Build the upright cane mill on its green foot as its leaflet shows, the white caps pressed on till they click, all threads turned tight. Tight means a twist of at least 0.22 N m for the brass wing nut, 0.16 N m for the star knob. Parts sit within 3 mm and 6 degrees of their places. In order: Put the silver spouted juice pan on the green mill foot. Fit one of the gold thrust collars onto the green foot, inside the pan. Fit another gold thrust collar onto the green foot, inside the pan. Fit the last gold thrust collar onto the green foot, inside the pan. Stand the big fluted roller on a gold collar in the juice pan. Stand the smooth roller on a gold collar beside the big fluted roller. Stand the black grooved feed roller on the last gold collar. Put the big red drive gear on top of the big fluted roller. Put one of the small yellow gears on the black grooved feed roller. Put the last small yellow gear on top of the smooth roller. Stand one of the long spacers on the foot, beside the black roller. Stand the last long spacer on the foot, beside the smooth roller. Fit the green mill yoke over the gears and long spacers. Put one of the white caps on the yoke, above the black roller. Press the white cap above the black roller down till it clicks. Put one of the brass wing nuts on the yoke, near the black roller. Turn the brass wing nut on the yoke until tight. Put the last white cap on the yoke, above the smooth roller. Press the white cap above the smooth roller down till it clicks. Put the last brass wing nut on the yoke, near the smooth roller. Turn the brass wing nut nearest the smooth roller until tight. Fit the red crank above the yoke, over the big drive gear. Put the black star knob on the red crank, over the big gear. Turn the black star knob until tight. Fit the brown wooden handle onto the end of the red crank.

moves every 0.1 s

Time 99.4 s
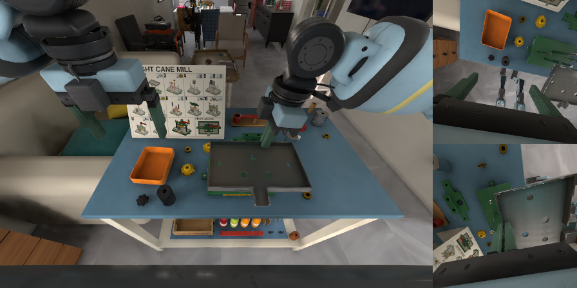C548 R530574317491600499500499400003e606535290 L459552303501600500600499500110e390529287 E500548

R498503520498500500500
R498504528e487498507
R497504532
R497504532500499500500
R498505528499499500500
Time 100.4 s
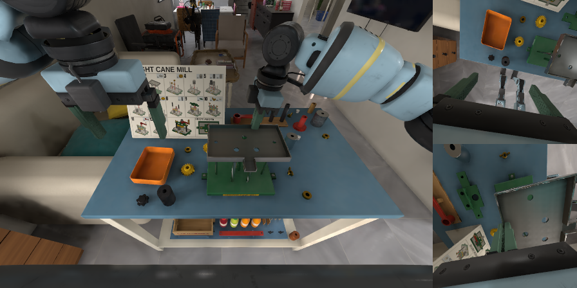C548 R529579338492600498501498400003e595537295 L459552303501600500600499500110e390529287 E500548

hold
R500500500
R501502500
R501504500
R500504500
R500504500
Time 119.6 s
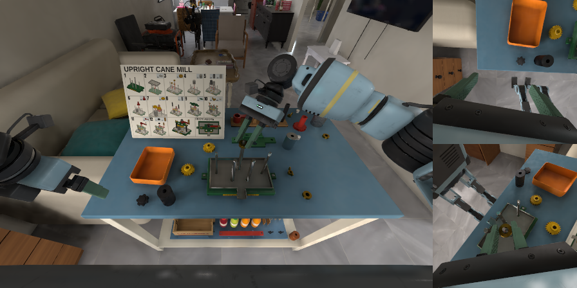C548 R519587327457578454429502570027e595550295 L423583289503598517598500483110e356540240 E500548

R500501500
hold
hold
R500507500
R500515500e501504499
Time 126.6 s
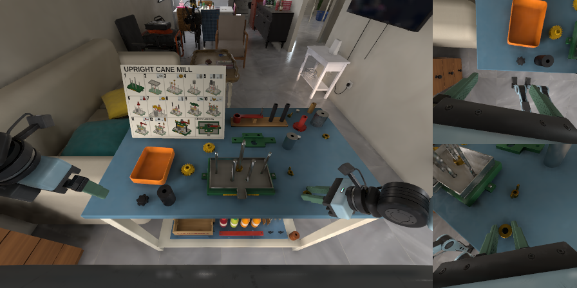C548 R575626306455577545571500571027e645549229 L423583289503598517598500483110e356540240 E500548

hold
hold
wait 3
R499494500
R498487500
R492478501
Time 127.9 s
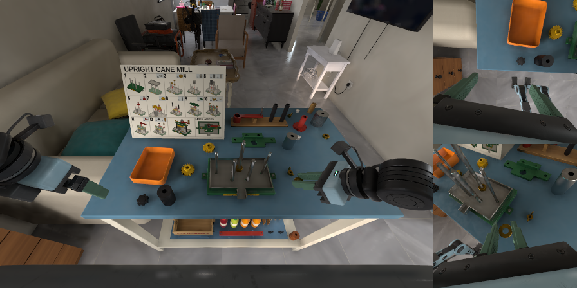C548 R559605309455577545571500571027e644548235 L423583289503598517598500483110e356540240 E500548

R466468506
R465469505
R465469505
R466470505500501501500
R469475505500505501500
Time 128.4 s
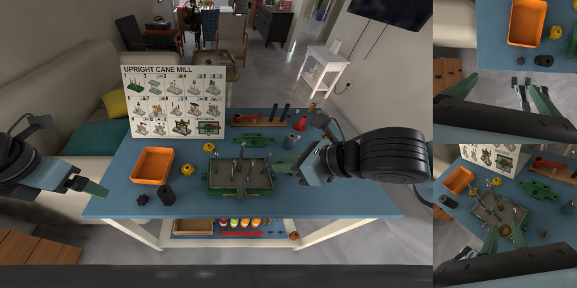C548 R541588312455577546572500569027e638548255 L423583289503598517598500483110e356540240 E500548

R472481506500511500500
R475489507500520500500
R478496507500529500500e459501551
R479499507500534500500e449501554
R479499506500534500500e441502551
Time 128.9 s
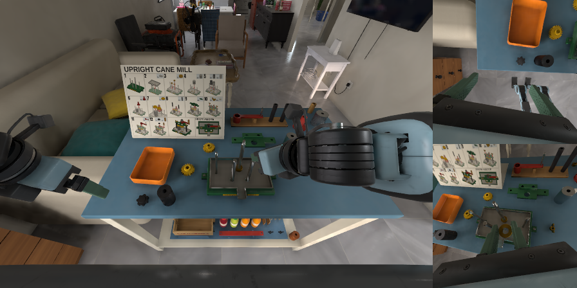C548 R528584315481577561596500529027e618548281 L423583290503598517598500483110e356540240 E500548

R477500506500530500500e439502544
R474501505500524500500e442501535
R473503504500514500500e454495523
R475504503e468489514
R484505502499501500500e483493507
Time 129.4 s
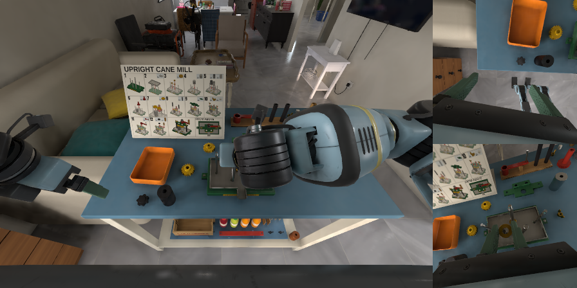C548 R515585318500576565600500500027e591546297 L423583289503598517598500483110e356540240 E500548

R493505501e493500502
R498503501500500501500
R500502500
hold
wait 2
R500501500
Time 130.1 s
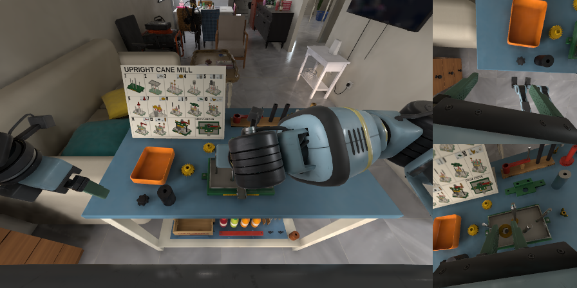C548 R514587318500577564600500500027e590547298 L423583290503598517598500483110e356540240 E500548

R501503501500500499500
R501505501
R500505500
R500506500
R500506500
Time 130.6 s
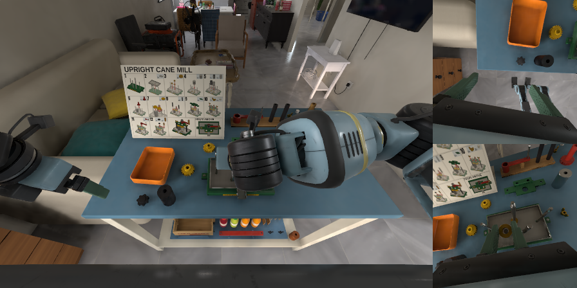C548 R514589318500577564600499500027e589548298 L423583290503598517598500483110e356540240 E500548

R500505500
R500505500
R500506500
R500506500
R500504500
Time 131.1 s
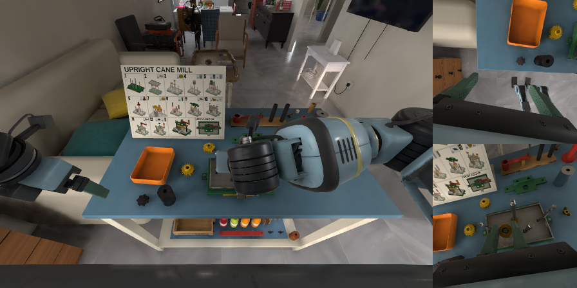C548 R514592319500577564600500500027e590550297 L423583290503598517598500483110e356540240 E500548

hold
hold
R500508499
R500517499
R500526500e499512499
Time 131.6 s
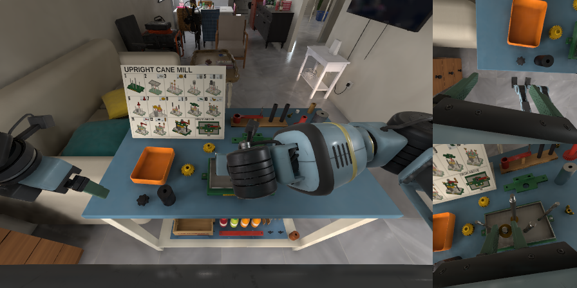C548 R514596319500576565600500500027e590553297 L423583290503598517598500483110e356540240 E500548

R500532500e499513499
R500534500
R500533500
R500532499501500500500
R500529500
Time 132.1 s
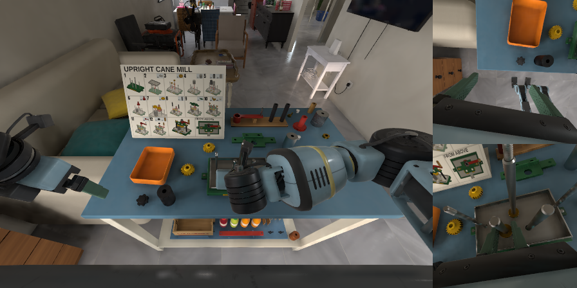C548 R514614318501576565600499500027e589562295 L423582289503598517598500483110e356540240 E500548

R500520500e499509498
R500512499e499503499
hold
R500501500
hold
hold
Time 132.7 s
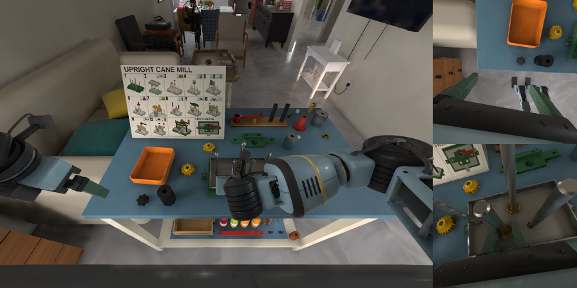C548 R514620318500576565600500500027e589565295 L423583290503598517598500483110e356540240 E500548

R500501500500500500510
hold
hold
hold
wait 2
R501494500
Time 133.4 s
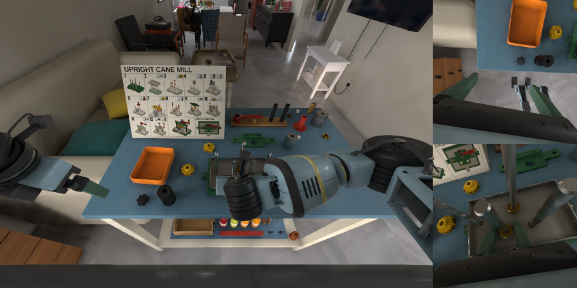C548 R513620318500576565600500500036e589565295 L423583290503598517598500483110e356540240 E500548

R501485500
R500472500
R500463500e501479505
R500458500e501475505
R501456501e501475504
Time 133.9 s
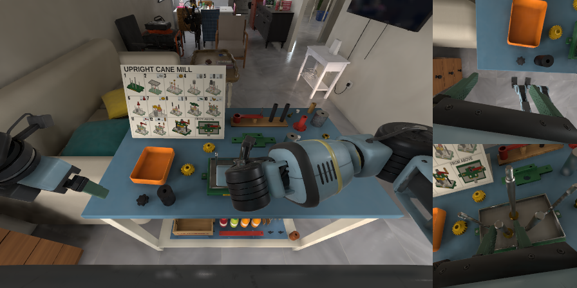C548 R514604318500576565600500500037e589556297 L423583289503598517598500483110e356540240 E500548

R503456502500501500500e502476502
R507459503500502500500e505477500
R515462508500504500500e512478497
R523466512500505500503e518480494
R528468515500506500500e522481491
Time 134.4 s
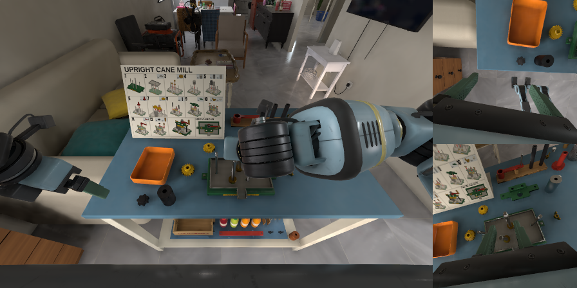C548 R520582322504576565600500495040e595544296 L423583290503598517598500483110e356540240 E500548

R530470516500507500500
R532475517500507500500
R534484517500507500500
R536491519500507500500
R538497520500507500503
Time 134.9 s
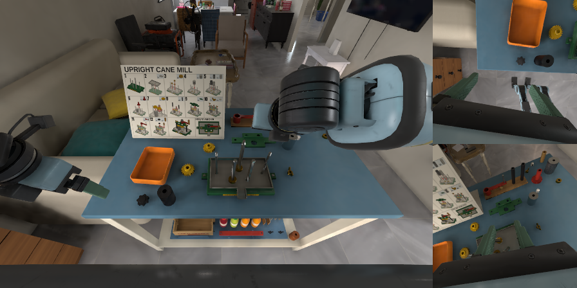C548 R538571331512576564598500482040e608539289 L423583290503598517598500483110e356540240 E500548

R540500521500507500500e523498483
R540500521500507500500
R539503520500507500500
R539508520500507500500
R539514520500507500500
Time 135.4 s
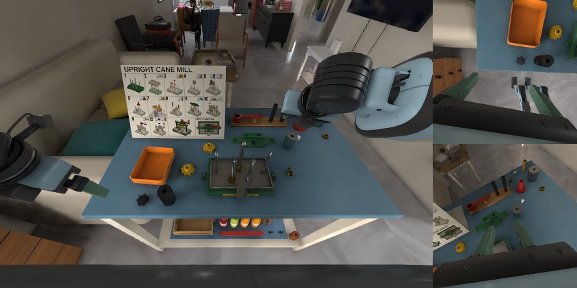C548 R560573342520577561595500469043e620540280 L423583289503598517598500483110e356540240 E500548

R538518519500507500500
R537522519500508500500e512508488
R536523519500508500500e508507491
R536523519500507500500e508508491
R536523519501507500500e507508492
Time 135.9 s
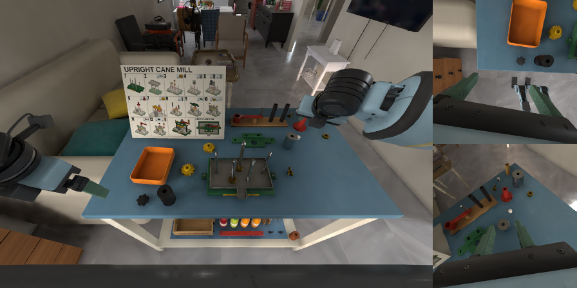C548 R580584353528577557590500456043e625545274 L423583290503598517598500483110e356540240 E500548

R537524518500508500500
R537522518500507500500
R536522518500507500500
R536523518501507500500
R535523518500507500500
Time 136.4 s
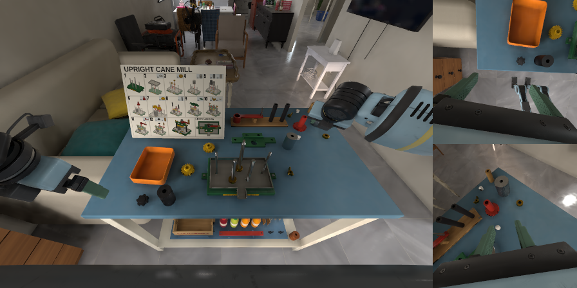C548 R600597363536577553583500444043e627550272 L423583289503598517598500483110e356540240 E500548

R536523519500508500500e495506505
R536523519500508500500e494505506
R536523518501507500500
R534522517501506500500
R532520517500506500500
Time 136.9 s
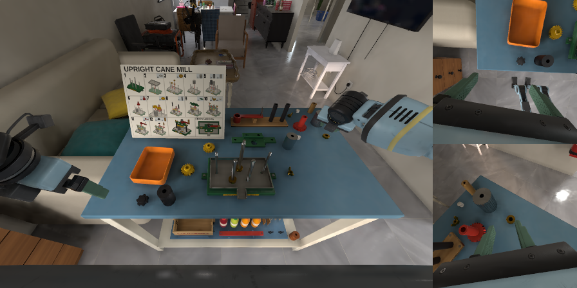C548 R620609372543577548575500433043e623554275 L423583289503598517598500483110e356540240 E500548

R524516513500505500500
R515511508500504500500
R507505504
hold
hold
hold
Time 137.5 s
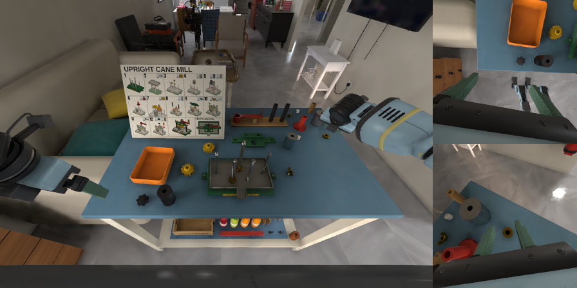C548 R627614376545577545571500429043e620557278 L423583289503598517598500483110e356540240 E500548

hold
R500506500
R500512500501499500500
R499519499
R500523499
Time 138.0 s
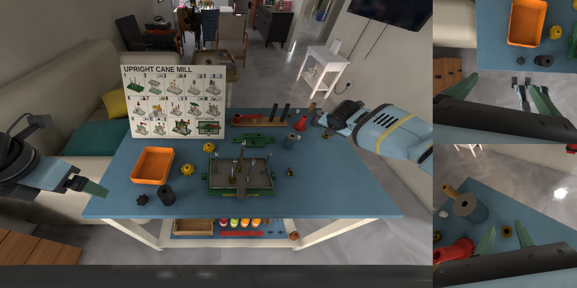C548 R627620376545577546571500430043e619559278 L423583289503598517598500483110e356540240 E500548

R500520500e495505503
R500512500
R500505500
hold
hold
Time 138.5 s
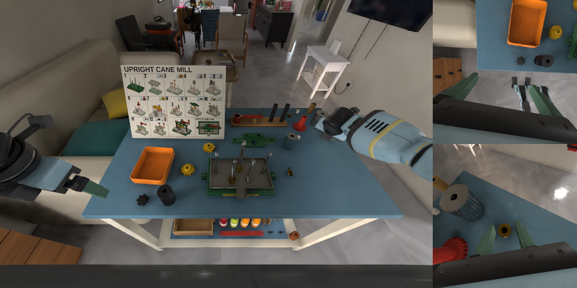C548 R627625376545577546571500430043e618561278 L423583289503598517598500483110e356540240 E500548

R499499500500500500460
R499499500500500500460
R500500500500500500467
hold
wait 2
R499494500
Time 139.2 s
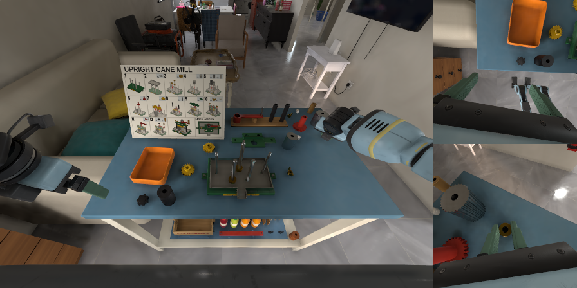C548 R627625376545577546571500430025e618561278 L423583290503598517598500483110e356540240 E500548

R498487499500499500500
R492479495500498500500
R483476490500496500500
R474476486500494500500
R468478482500493500500
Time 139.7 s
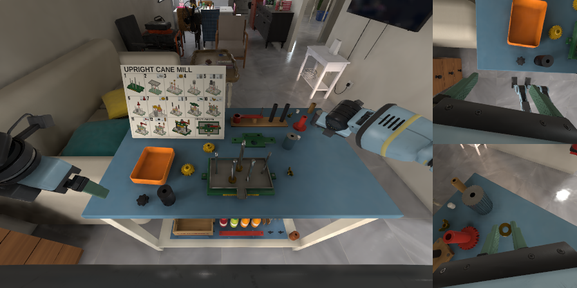C548 R620615372542576549575500434025e623557274 L423583290503598517598500483110e356540240 E500548

R466478480500492500500
R465479480500492500500e510489491
R465480480499492500500
R465479480499491500500
R464479480500491500500
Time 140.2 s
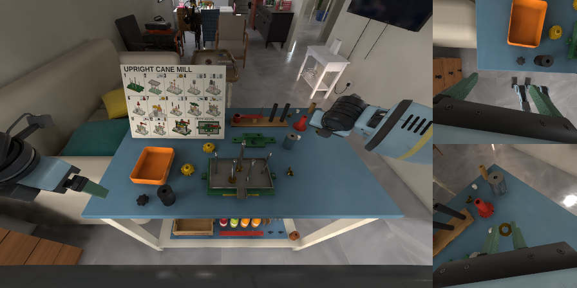C548 R601603361534577555585500447025e628552269 L423583289503598517598500483110e356540240 E500548

R465480480500492500500
R464480480500492500500
R464479480500492500500e499491502
R464479480499492500500e498489504
R464479479499491500500
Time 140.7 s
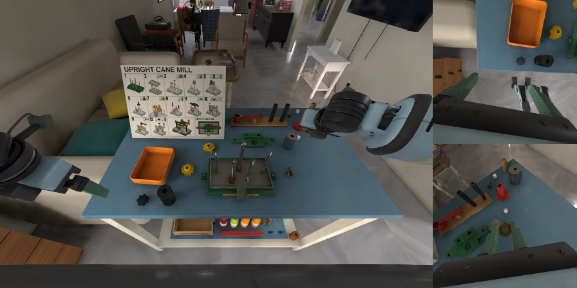C548 R581592350525576559592500461025e628548270 L423583290503598517598500483110e356540240 E500548

R464482479500491500500
R463482479500492500500
R463487479500492500500
R461493478500491500500e488495513
R461498477500492500500
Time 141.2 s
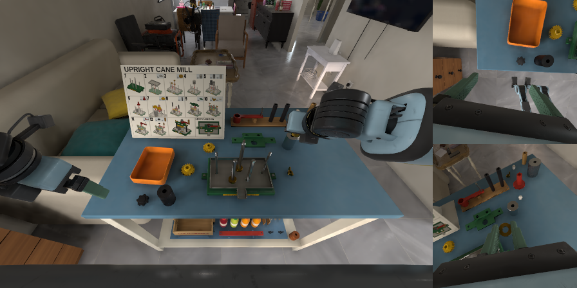C548 R561584338515576563597500476025e624546275 L423583290503598517598500483110e356540240 E500548

R460499477500492500500
R460500477499491500500
R461500477499491500500
R460500477500492500500e476499520
R461501478500492500500e474498520
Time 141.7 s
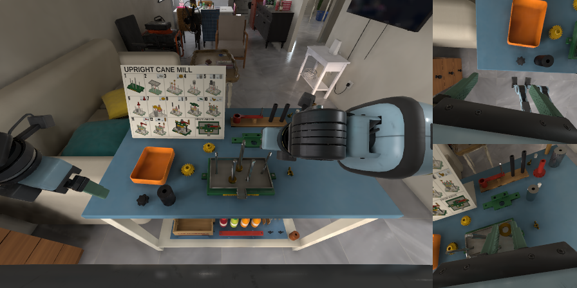C548 R539584325505577564600500492025e613546285 L423583290503598517598500483110e356540240 E500548

R466503480500493500500e476500517
R474505484500495500500
R485505491500497500500
R494506497
hold
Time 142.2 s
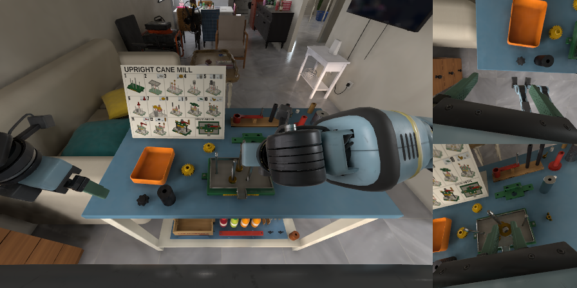C548 R527586318500576564600500500025e604547291 L423583290503598517598500483110e356540240 E500548

hold
hold
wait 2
R500501499
R500503499
R500505499
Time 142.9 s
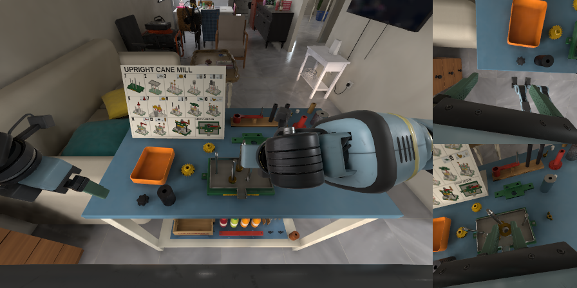C548 R527587318500577564600500500025e604548291 L423583290503598517598500483110e356540240 E500548

R500506499
R500505499
R500505500
R500505500
R500505500
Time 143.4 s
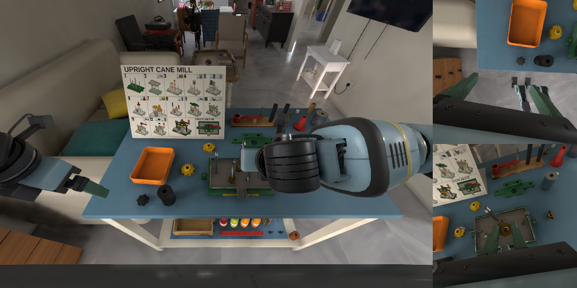C548 R527590318500577564600500500025e604550291 L423583290503598517598500483110e356540240 E500548

R500505500
R500506500
R500504500
R500502500
hold
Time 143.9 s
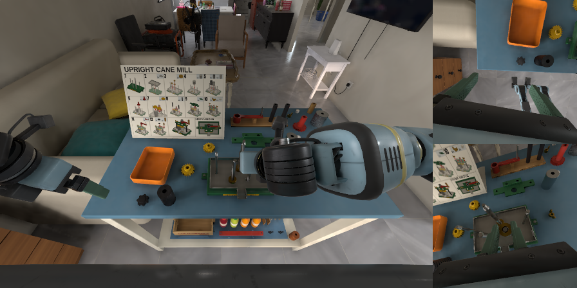C548 R527592318500577564600500500025e604551291 L423583290503598517598500483110e356540240 E500548

hold
hold
R500507500
R500516500499500499500
R500525500e500511499
R500532500e500515498
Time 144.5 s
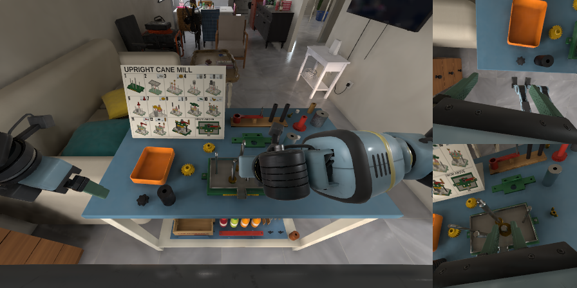C548 R527599318501577564600499500025e604555290 L423583290503598517598500483110e356540240 E500548

R500534500e500518497
R500534500e500518496
R500531500e499516496
R500528500e499516496
R500520500e499511498
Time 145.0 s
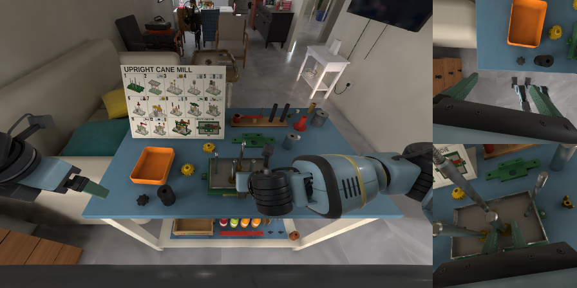C548 R527616318501577564600499500025e603564288 L423583289503598517598500483110e356540240 E500548

R500511500
R500504500
hold
hold
R500500500500500500511
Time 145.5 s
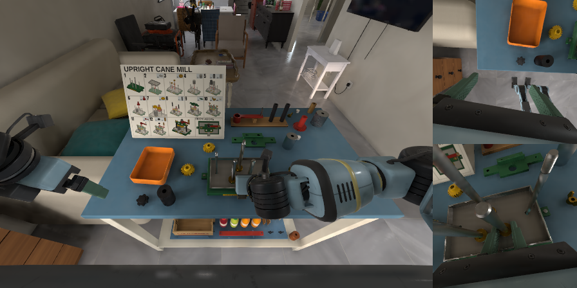C548 R527619318500577564600499500025e603565288 L423582289503598517598500483110e356540240 E500548

hold
hold
hold
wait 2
R500492500
R500483500
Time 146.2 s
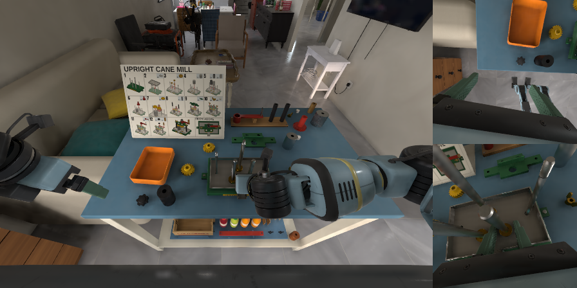C548 R527617318500577564600499500036e603565288 L423583289503598517598500483110e356540240 E500548

R500471500
R500463499e501478505
R500457500e500473506
R500455500e500474505
R500454500e499475504
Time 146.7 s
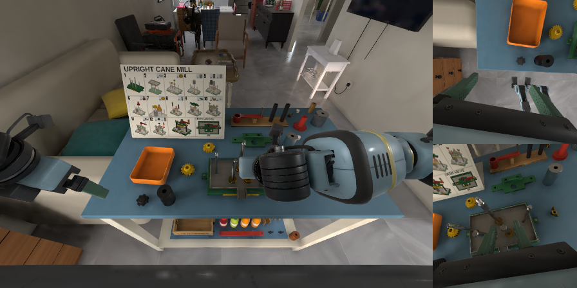C548 R527595318500577564600499500036e604553290 L423583289503598517598500483110e356540240 E500548

R500455500e499475503
R500456500e498475502
R499459500e498476502
R499469500
R500480500
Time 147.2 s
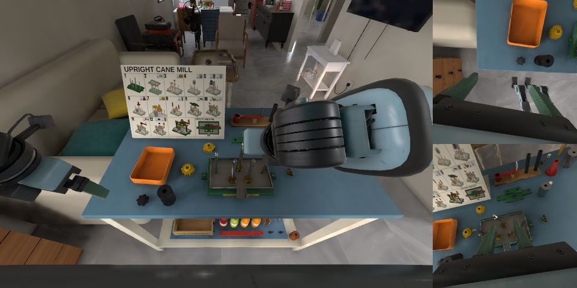C548 R527574318501577564600499500036e603541292 L423583289503598517598500483110e356540240 E500548

R500489501
hold
R500500500
hold
B501500500
B510500500
B524501501
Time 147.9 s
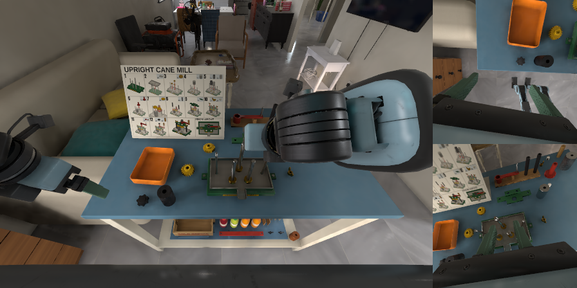C547 R527573318501577564600499500036e603540293 L423583290503598518598500483110e356541242 E500548

B537502501
B541502501
B534501501
B518501500
hold
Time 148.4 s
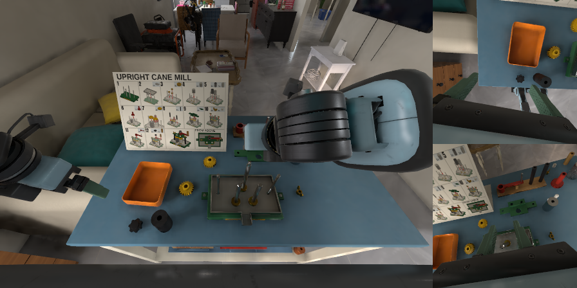C548 R527573318501577563600499500036e603539290 L423583289503599517598500483110e356540239 E500548

hold
hold
hold
hold
hold
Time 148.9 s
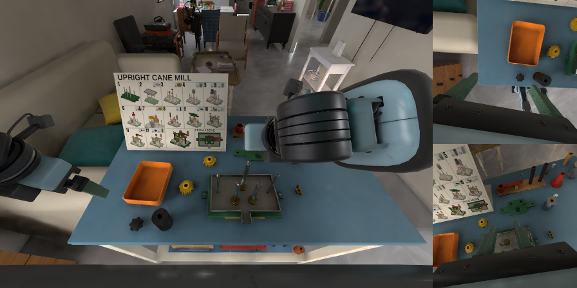C548 R527573318501577564600499500036e603540291 L423583289503598517598500483110e356540240 E500548

hold
R505502503500501500503
R513504509500503500507
R522507515500505500500
R530509519500507500506
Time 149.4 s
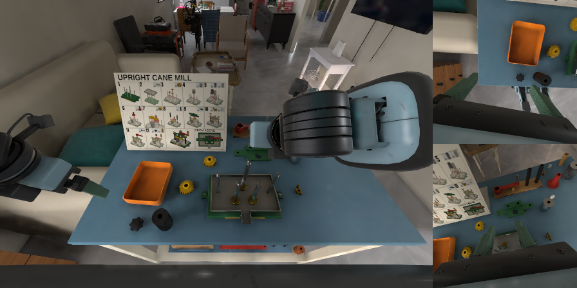C548 R532574321503577564600499496043e607541289 L423583289503598517598500483110e356540240 E500548

R535510522500508500500
R537510523500508500506e524505482
R537511523500508500500e522504482
R536511523501508500505e519504483
R537511524501508500500
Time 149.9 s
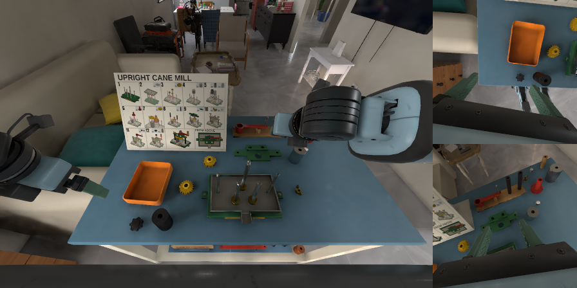C548 R552580334513577563598499481060e619545280 L423583290503598517598500483110e356540240 E500548

R536511523500508500506
R537511524500509501500
R536510523500508500505
R537511523500508500500
R536510523501508500500e507501492
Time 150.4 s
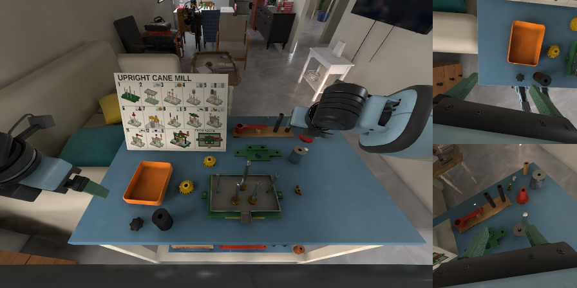C548 R572587347522577560594499466071e626548273 L423583290503598517598500483110e356540240 E500548

R537510523501509500500e505500494
R536510523500508500500e503503496
R536511523500508500500e502503498
R537511523500508500500
R536510523501508500500
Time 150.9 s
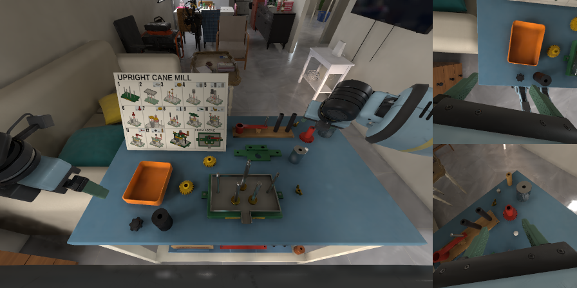C548 R592592359531577556588499452071e627548271 L423583289503598517598500483110e356540240 E500548

R536510523501508500500
R536511523500508500500
R535511523500509500500
R535511522500508500500e492502508
R536511522501508500500e490501511
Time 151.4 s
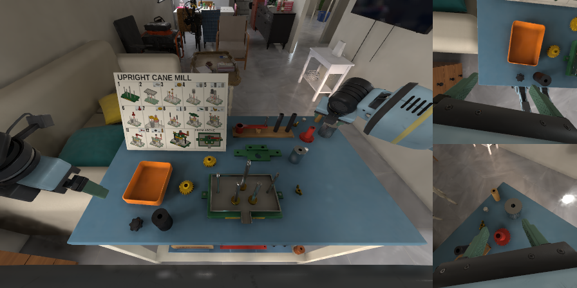C548 R612598372539577550579500439071e624551275 L423583289503598517598500483110e356540240 E500548

R535510522501508500500
R532511520500508500500
R524507516500506500500
R515505510
R506502505501501500500
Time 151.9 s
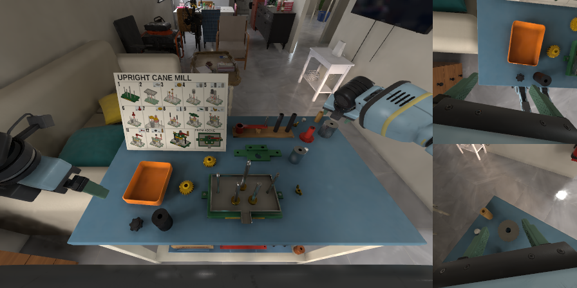C548 R627603381545577545571500430071e617553281 L423583289503598517598500483110e356540240 E500548

hold
hold
hold
hold
R501504499
R501509498
